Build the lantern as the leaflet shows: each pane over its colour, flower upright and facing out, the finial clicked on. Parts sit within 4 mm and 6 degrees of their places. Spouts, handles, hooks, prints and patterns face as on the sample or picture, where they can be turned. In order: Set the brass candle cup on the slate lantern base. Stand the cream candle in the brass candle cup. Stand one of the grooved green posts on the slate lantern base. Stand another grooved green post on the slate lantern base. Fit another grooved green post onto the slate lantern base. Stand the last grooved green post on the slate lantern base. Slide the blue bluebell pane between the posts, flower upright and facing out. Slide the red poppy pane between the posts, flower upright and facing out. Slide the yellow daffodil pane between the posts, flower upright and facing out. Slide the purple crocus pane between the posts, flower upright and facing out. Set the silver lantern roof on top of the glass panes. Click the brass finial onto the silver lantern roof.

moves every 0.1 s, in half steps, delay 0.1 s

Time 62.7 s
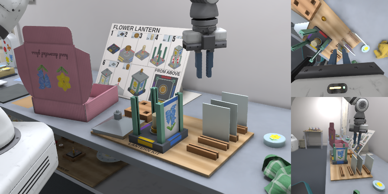C520 R542570477499600500598501522017e478460433

R575530530500422498500
R563534523500436498500
R540536515500458500500
R522534509502476500500
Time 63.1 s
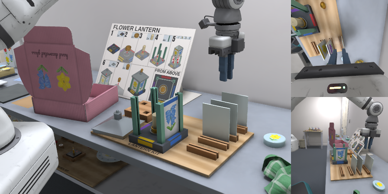C520 R558577483500600499570501571017e488476438

R510526504
R504518500500498498500
R500512500
R498508502
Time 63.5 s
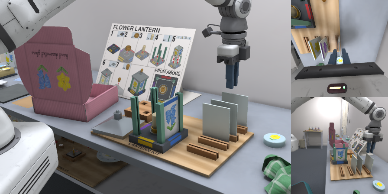C520 R561582484500600500562500578017e491482439

hold
hold
hold
R500512500
R502526498
